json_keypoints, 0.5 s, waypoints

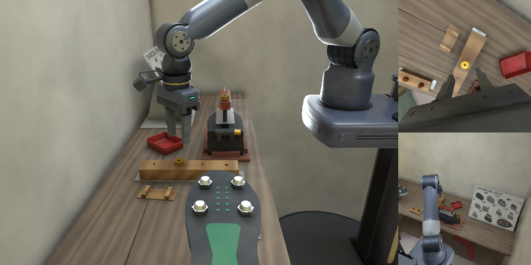R 555 275 120, 2 1 -100, 68 -74 1, 50. Base. Camera 452 925 412, 7 -91 -40, -100 -7 -4
{"arm": {"points": [552.3, 274.0, 240.2, 531.6, 301.2, 119.9, 579.0, 249.5, 120.5]}, "base": [0.0, 0.0, 0.000]}

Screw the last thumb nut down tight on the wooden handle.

{"arm": {"points": [557.5, 278.3, 235.3, 532.8, 302.5, 115.1, 582.5, 252.9, 115.4]}}
